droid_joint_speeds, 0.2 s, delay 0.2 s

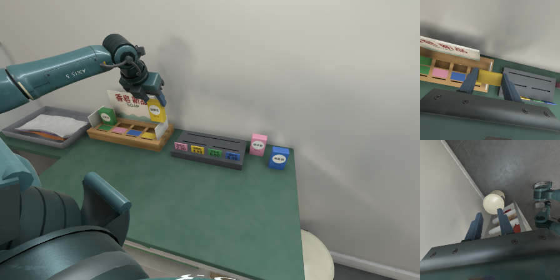R joints 84 58 -71 115 -99 102 147, 445 -263 184, 20 -8 -98, -98 3 -20, 32. L joints 116 91 -111 101 -104 71 34, 457 536 171, 45 16 -88, 36 -93 1, 50. Torso joints 348. Base. Head 36 40. Camera 98 50 486, 62 45 -64, 59 -81 0

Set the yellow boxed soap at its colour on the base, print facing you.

[0.00, 0.00, 0.00, 0.00, 0.00, 0.00, 0.00, 0.71, -0.07, 0.08, 0.00, -0.17, 0.04, -0.11, -0.25, 0.58, 0.000, 0.000, 0.000, 0.00, 0.00, 0.00]
